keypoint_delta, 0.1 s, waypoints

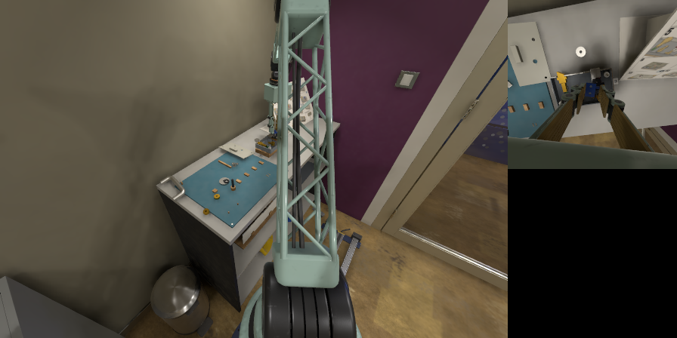R 120 514 999, -1 100 -1, 81 1 58, 35. Head -53 39. Camera 618, 0 63 77, 100 0 0

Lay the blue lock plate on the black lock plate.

R510515512512501499488499509 E503497
